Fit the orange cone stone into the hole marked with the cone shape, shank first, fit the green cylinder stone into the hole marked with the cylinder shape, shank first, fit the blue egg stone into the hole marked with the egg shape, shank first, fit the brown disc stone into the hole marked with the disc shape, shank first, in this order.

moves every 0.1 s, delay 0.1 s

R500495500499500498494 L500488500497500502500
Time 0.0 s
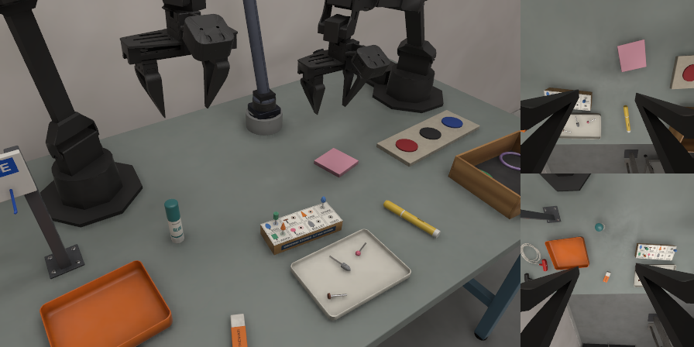C539 R473575383499600501588501548066 L538601429501600502588498547066

R501498500499500499500
R503502500499501499493
R509512500498502499500
R516523500497503500493
R525536500495504499500
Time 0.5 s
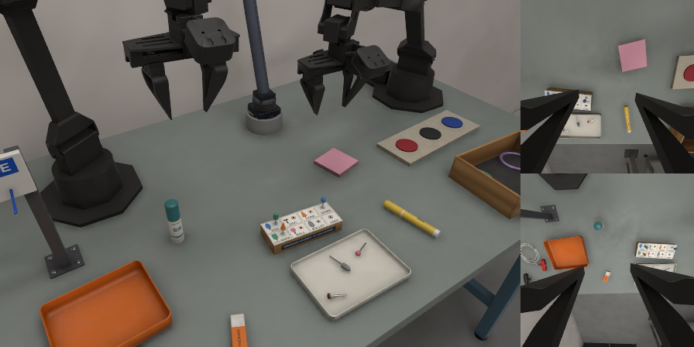C539 R475578383499600500589501546047 L538601428501600502588498547066

R533547501494506498494
R538556501493506497500
R540562500492506496494
R543566500492505496500
R546568499493505495493
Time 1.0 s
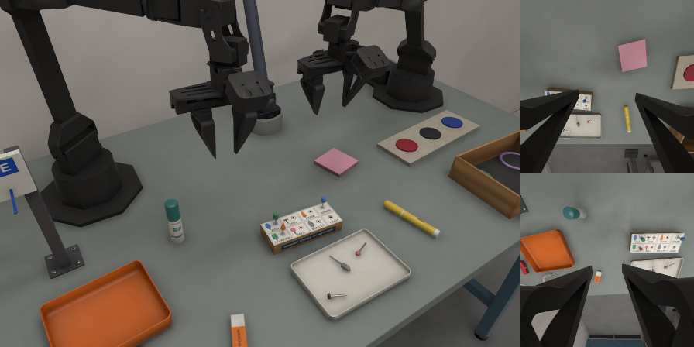C539 R489600382501600491593502537035 L538601428501600502588498547066

R548566499493504495500
R548563500494503494494
R544553500495501494500
R537541500496500493500
R526528499497500495500
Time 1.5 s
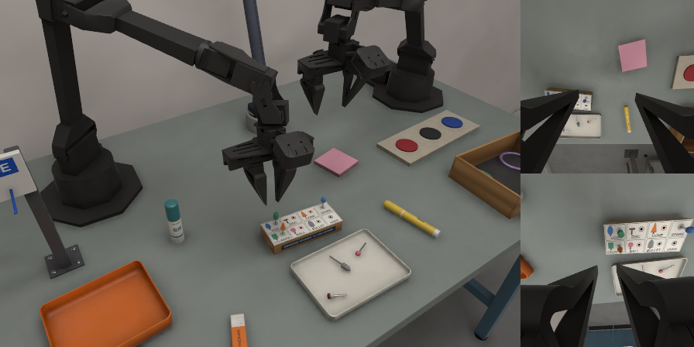C539 R507625382507599485594499533022 L538601429501600502588498547066

R515519499
R507512499
R504506500499500499500
R502502500
hold
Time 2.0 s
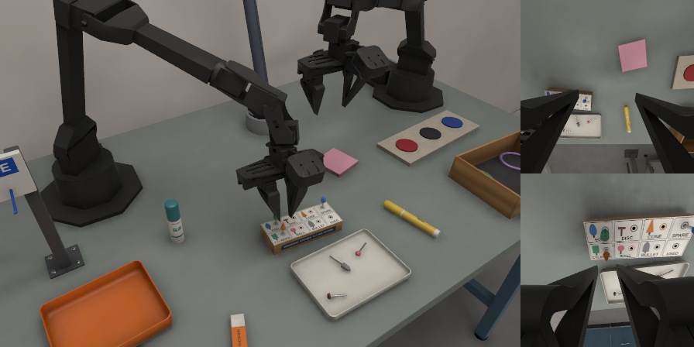C539 R510631382508598483595498533022 L538601429501600502588498547066

hold
R502497501
hold
R502499501
R501503501499500499500
R501509500
R501514500499501499500
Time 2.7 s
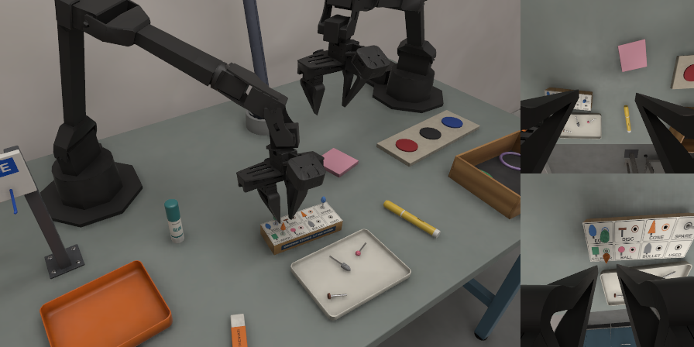C539 R510633381508598483595498532022 L538601429501600502588498547066

R502516500
R502514500
R502509500
R502503501499500499500
hold
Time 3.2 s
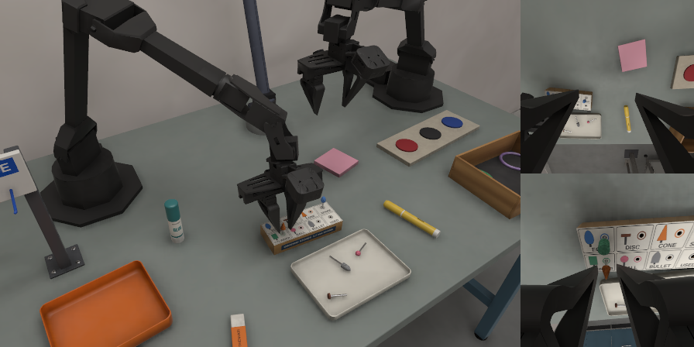C539 R510639381508598483595498531022 L538601429501600502588498547066

R502497501499500499478
hold
hold
hold
hold
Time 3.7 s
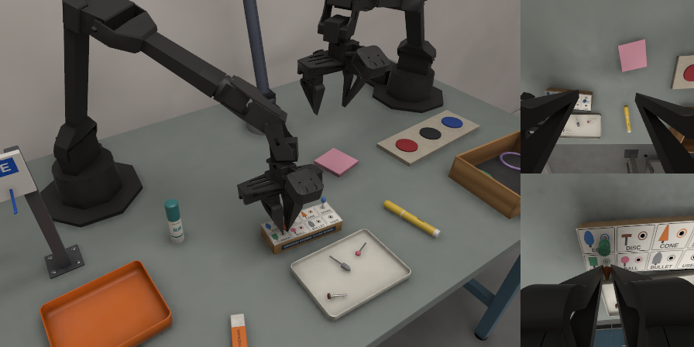C539 R510639381508598482595498531008 L538601429501600502588498547066

R504491501499499498500
R506482500498499497500
R508474501
R508469501497499498500
R510465500496499497500
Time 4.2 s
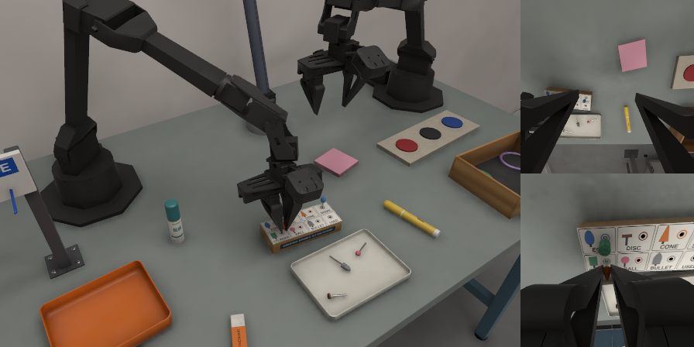C539 R509638382506598482595500531008 L538601429501600502588498547066

R509467500496499497500
R509471499
hold
hold
hold
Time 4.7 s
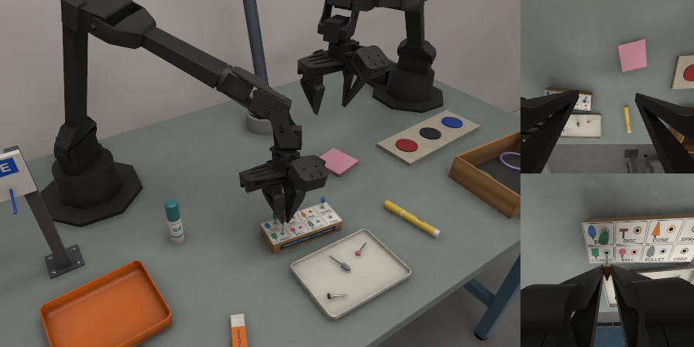C539 R510634382504598480595502532008 L538601429501600502588498547066

R508482500
R511485504499500496500
R515488511500500497500
R525488522501500496500
R534488533501499496500
R540487538501499495500
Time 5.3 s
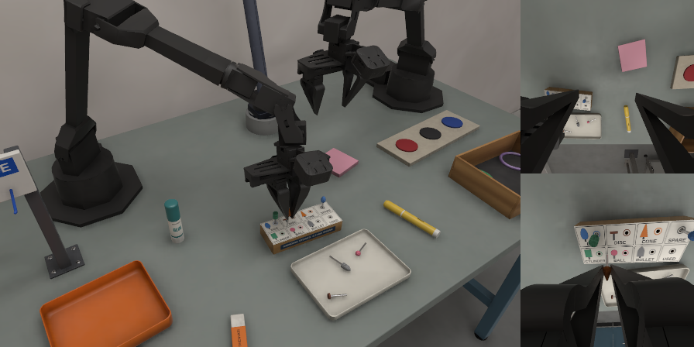C539 R514633386505598481595501531008 L538601429501600502588498547066

R540487538501499495500
R531492527
R520498516
R512501506
R508501501
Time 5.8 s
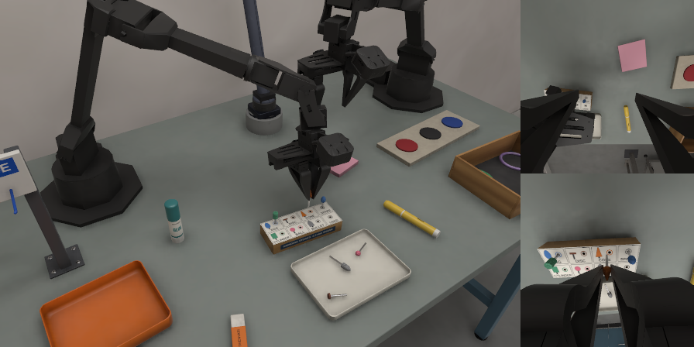C539 R523634396507598483595499532008 L538601429501600502589498547066

hold
hold
hold
hold
R504496499499499499500
R503497497
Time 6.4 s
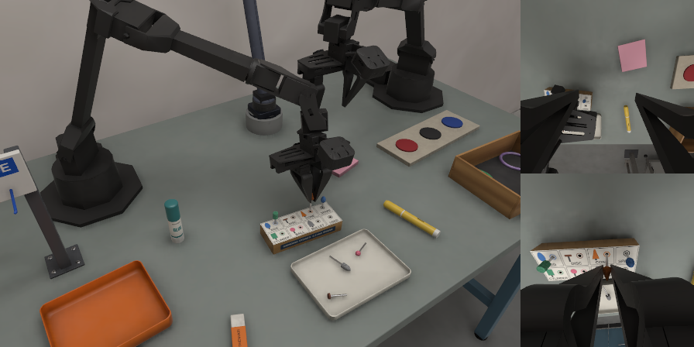C539 R524635396507598483595498532008 L538601429501600502589498547066

R503497497
R504496497
R504496497499501498500
R503496497499503497500
R502496497499504497500
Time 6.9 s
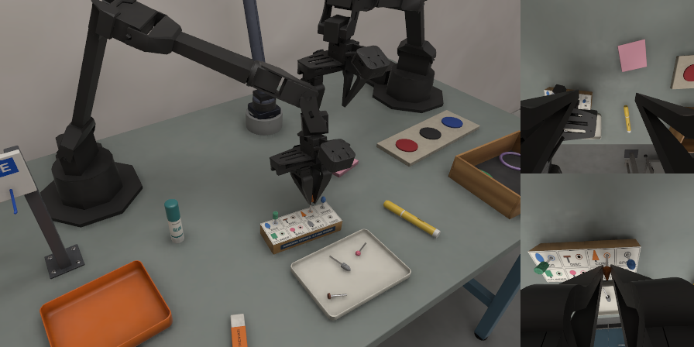C539 R524636396507598482595499532008 L538601429501600502589498547066

R502496497499505497500
hold
hold
hold
hold
R504495498
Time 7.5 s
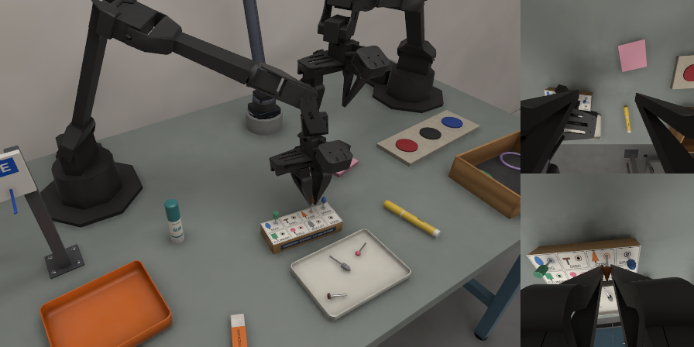C539 R524636396508598482596498528008 L538601429501600502589498547066

R506495497
R506498498
R506499498500500498500
R506499498
R506498498500500498514
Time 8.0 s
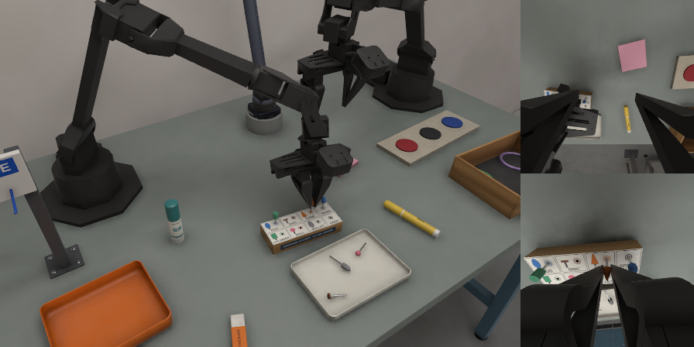C539 R524638396507598482596499528008 L538601429501600502589498547066

R505497498
hold
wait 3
R505479498499499496500
R505466498499499495500
R504456496
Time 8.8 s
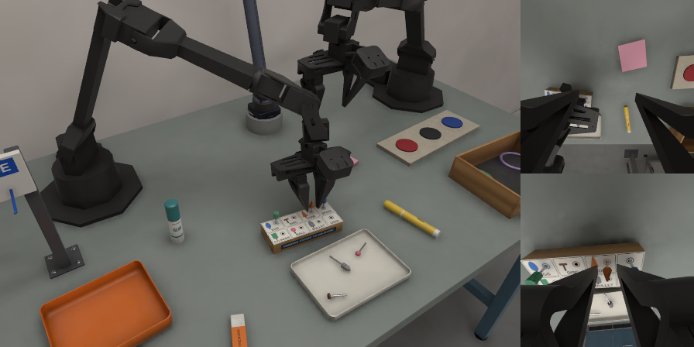C539 R524640396506598482596499528022 L538601429501600502589498547066

R503451493
R491461487500500494500
R476474482
R462484477
R457490477
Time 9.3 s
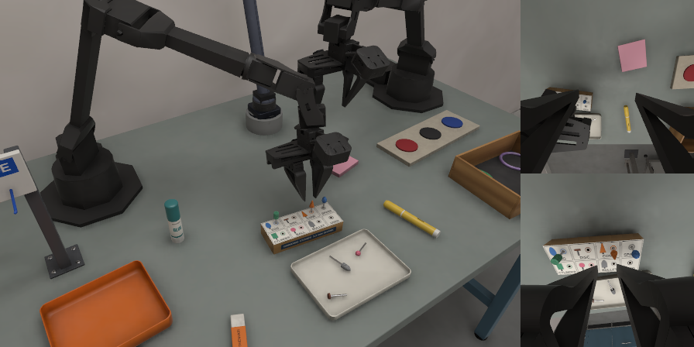C539 R519631393507598483596498529022 L538601429501600502589498547066

R464491482499500497500
R474493488
R485498493499500498500
R492503496499500499500
R496501496
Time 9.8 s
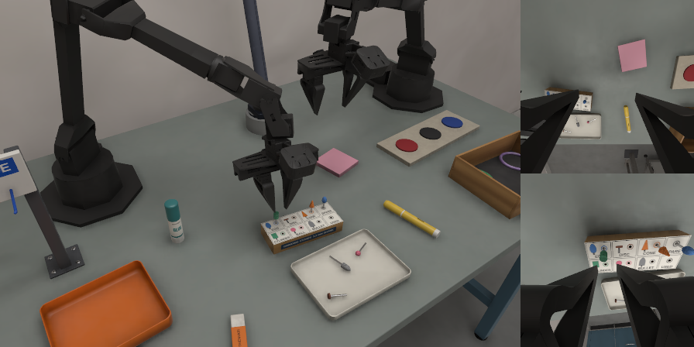C539 R507633388507598483596498528022 L538601429501600502589498547066

R499498496499500499500
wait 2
R503492500499500498500
R504491502
R504495503499499498500
R504500504500499499500
R503505503
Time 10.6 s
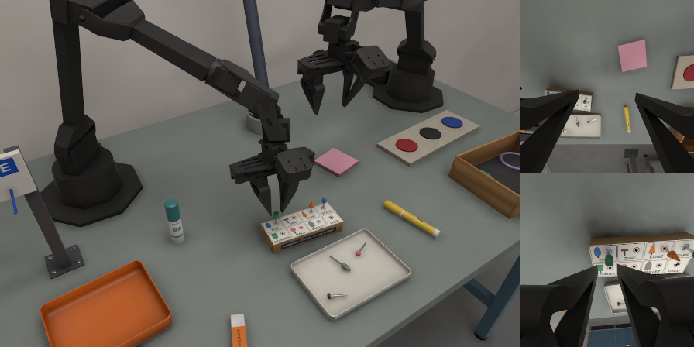C539 R506634388506598483596499529022 L538601429501600502589498547066

R502510501
R501511501499500499500
R501509500
R502505500
hold
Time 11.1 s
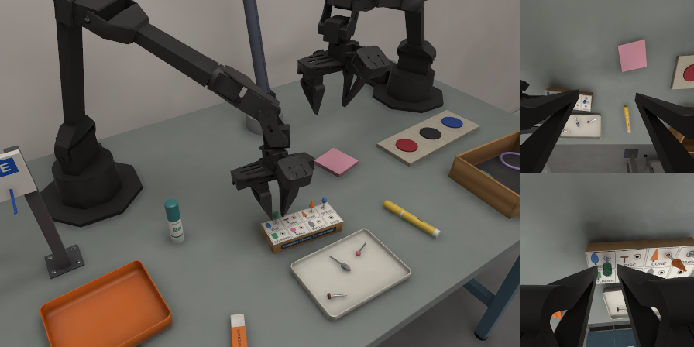C539 R506638388507598483596499529022 L538601429501600502589498547066

hold
R502498501500499499478
hold
hold
hold
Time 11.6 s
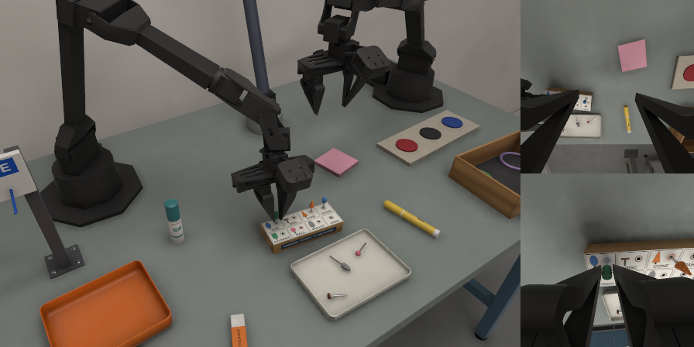C539 R507639388507598483596499529009 L538601429501600502589498547066

R502495501
R504488501499499498500
R506479502499499497500
R507473501499498498500
R510467501499498498500
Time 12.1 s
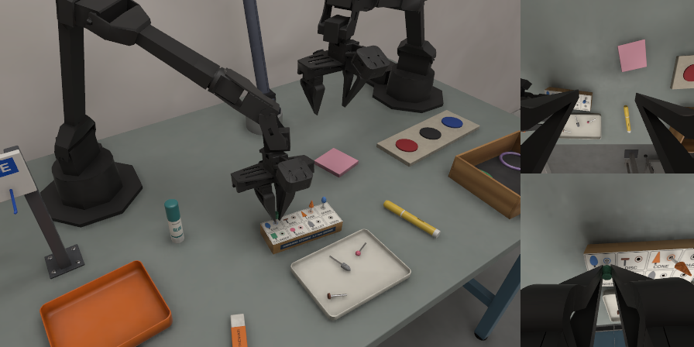C539 R506639388506598483596500529008 L538601429501600502589498547066

R511467501
R510471501499499497500
R509476501
hold
hold
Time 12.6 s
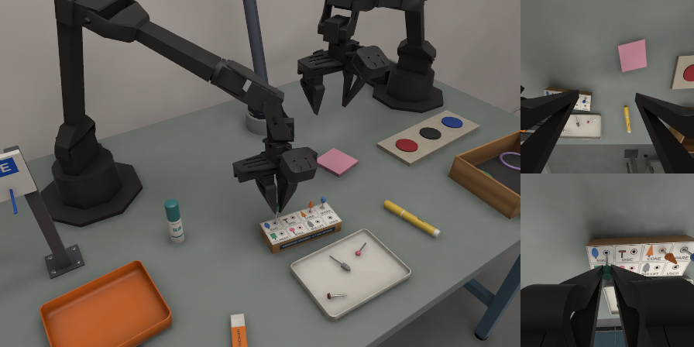C539 R507634389503599483596502529008 L538601429501600502589498547066

hold
R509485495
R510487488500500495500
R512484479499500494500
R511484472499501494500
R508490476
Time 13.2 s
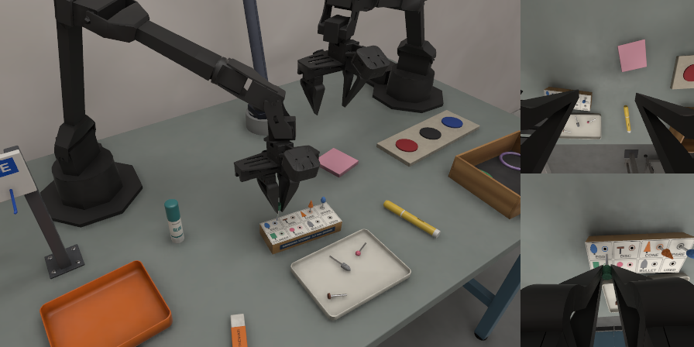C539 R508632386505598483595500530008 L538601429501600502589498547066

R505497484
R504502492
R504503496
R502502498499501498500
R500500498500501499500
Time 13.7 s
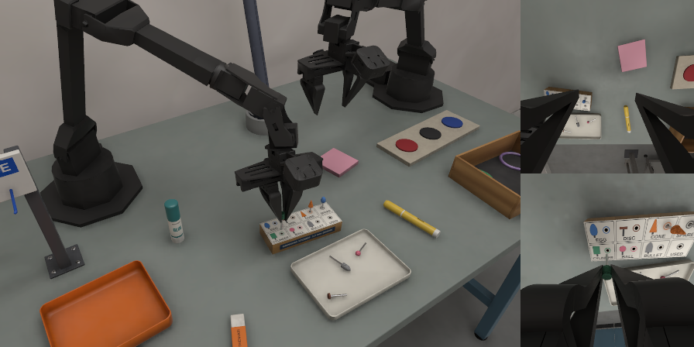C539 R509633381507598483596498530008 L538601429501600502589498547066

hold
hold
R501498499500500499500
R502498500
R502499500
R502500500499499499500
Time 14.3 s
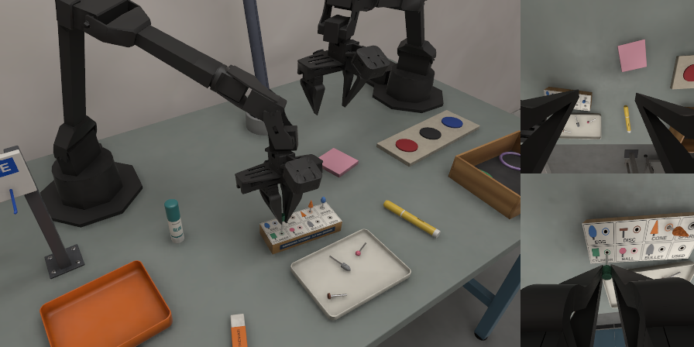C539 R509634382507598483596498529008 L538601429501600502589498547066

R502500500499497499500
R502500500499496499500
R503500501499495499500
R503499501499495500500
hold
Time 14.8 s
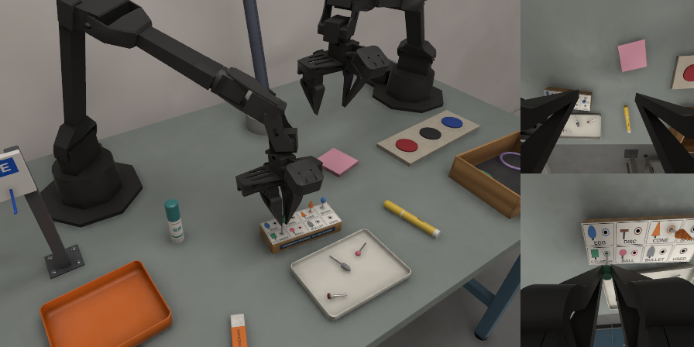C539 R509635381508598483595498532008 L538601429501600502589498547066

hold
hold
R503496500499498499500
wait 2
R503497499500499499500
R502500498500500499500
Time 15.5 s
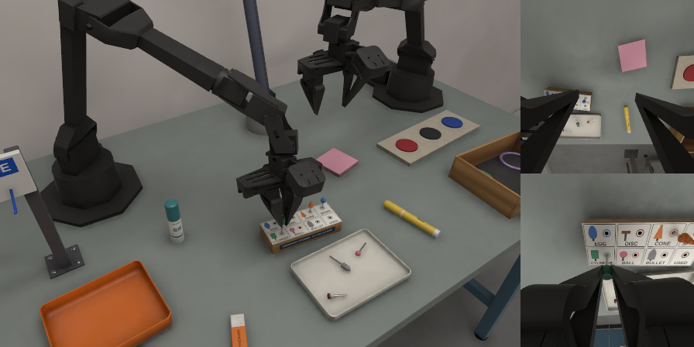C539 R509636381507598483594499534008 L538601429501600502589498547066

R502503498500501498500
R501504498
R501505498
R500503498500501498513
R500501498
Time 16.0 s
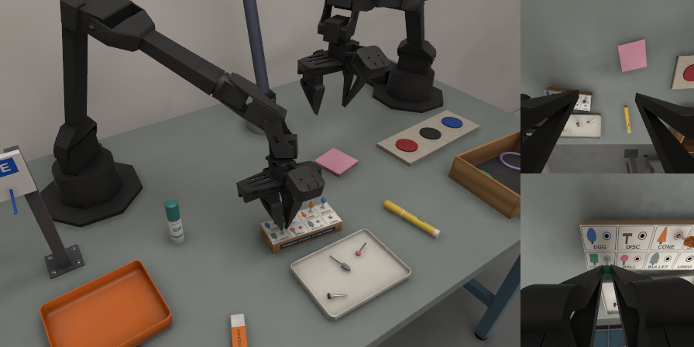C539 R509638382508598483594498534014 L538601429501600502589498546066

hold
hold
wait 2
R505483498499500497500
R508471499499499496500
R509462499499498495500
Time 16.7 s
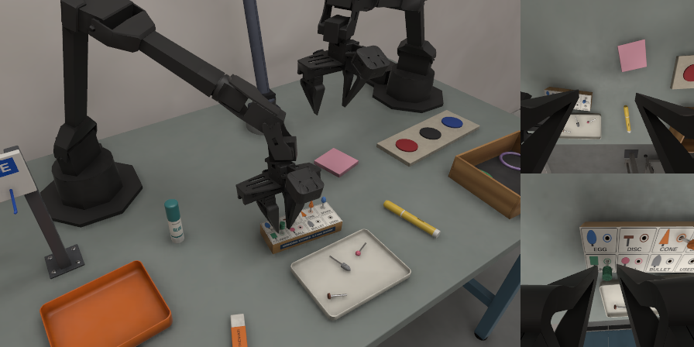C539 R509639382507598484594499534021 L538601429501600502589498546066

R511458499499497494500
R513469503500492496500
R515482507501485498500
R522487513502473498500
R528489519503462498500
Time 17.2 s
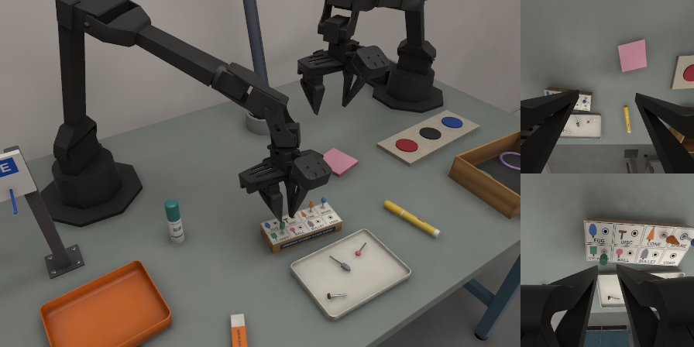C539 R512632383510599487588498548021 L538601429501600502589498546066

R533489523504453497500
R536489526504448495500
R538488526504445492500
R538487527503444490500
R537486527502445488500
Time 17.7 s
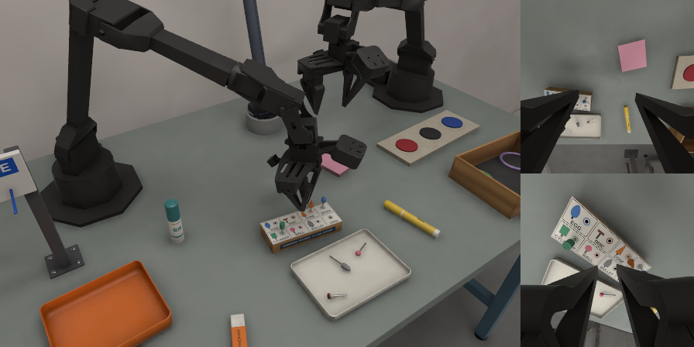C539 R523631392517599503533492594021 L538601429501600502589498546066

R535487526502448487500
R531487523501455487500
R525488520501465488500
R518491514500478491500
R511494509500488494500
